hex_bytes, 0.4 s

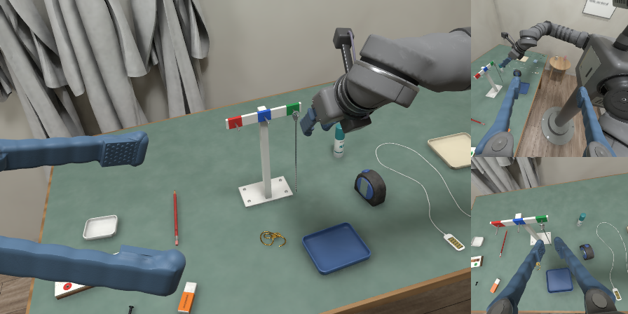R 108 427 584, -22 74 63, 95 1 32, 22. L -90 208 204, 85 43 30, 34 0 -94, 124. Camera 687, -6 64 76, 100 10 0

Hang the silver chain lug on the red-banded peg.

7EA7F68207B980C825D2F800800800800800800000
